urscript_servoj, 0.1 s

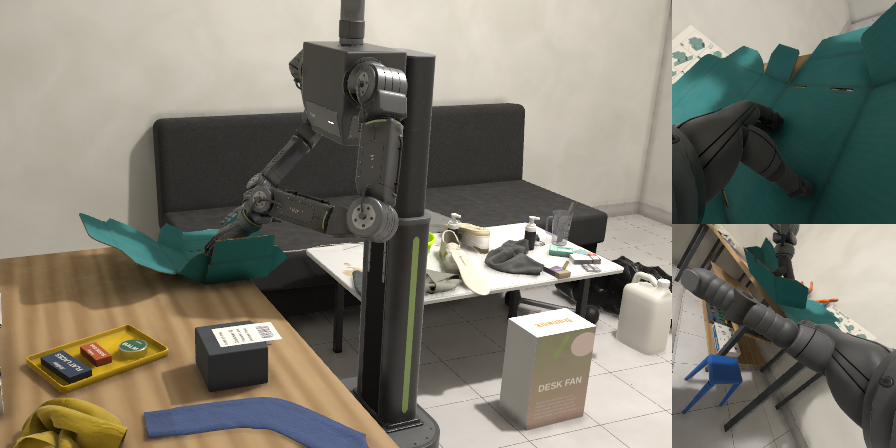R joints -43 44 -4 96 141 -35 -126, 243 -276 741, 31 33 -89, 60 66 45, 81, tips 103 1 27, 22 120 81, 4 129 85, -15 121 82, -32 104 71. L joints 11 27 -57 111 8 -57 37, 372 5 794, -2 -12 -99, -87 49 -5, 81, tips 13 11 102, 18 -89 104, 3 -90 105, -11 -90 102, -24 -88 86. Torso joints 786. Base. Camera 923 1803 1499, -41 -86 -31, -91 42 3
servoj([-0.7506, 0.7680, -0.0713, 1.6668, 2.4630, -0.6170, -2.1974]) # right
rq_move(0) # right
set_thumb([0.103, 0.001, 0.027]) # right
set_index([0.022, 0.120, 0.081]) # right
set_middle([0.004, 0.129, 0.085]) # right
set_ring([-0.015, 0.121, 0.082]) # right
set_little([-0.032, 0.104, 0.071]) # right
servoj([0.1933, 0.4800, -0.9924, 1.9410, 0.1322, -0.9871, 0.6389]) # left
rq_move(0) # left
set_thumb([0.013, 0.011, 0.102]) # left
set_index([0.018, -0.089, 0.104]) # left
set_middle([0.003, -0.090, 0.105]) # left
set_ring([-0.011, -0.090, 0.102]) # left
set_little([-0.024, -0.088, 0.086]) # left
set_torso([0.786])
set_base([0.000, 0.000, 0.0000])

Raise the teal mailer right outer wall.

servoj([-0.6376, 0.6518, -0.0667, 1.4901, 2.4085, -0.7120, -2.2124]) # right
set_index([0.023, 0.121, 0.081]) # right
servoj([0.1963, 0.5279, -0.9770, 1.8881, 0.3050, -0.8263, 0.6189]) # left
rq_move(24) # left
set_thumb([0.016, 0.006, 0.103]) # left
set_middle([0.005, -0.083, 0.108]) # left
set_ring([-0.011, -0.091, 0.102]) # left
set_torso([0.785])
set_base([0.000, 0.000, -0.0001])
